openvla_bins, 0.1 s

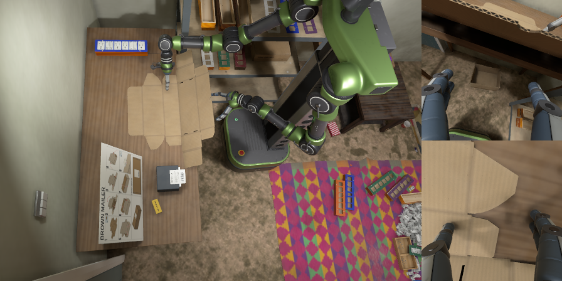R -273 -367 1729, -29 29 91, -33 -92 19, 126, tips 0 -76 145, 12 74 147, -12 74 147. L 28 -191 1694, -85 29 44, -25 -96 14, 126, tips 0 75 146, 12 -74 147, -12 -74 147. Base. Camera 2367, 13 -31 -94

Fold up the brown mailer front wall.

128 128 128 128 128 128 237 128 128 128 128 128 128 128 128 128 128 128 128 128 128 128 255 128 128 128 128 128 128 128 128 128 128 128 128
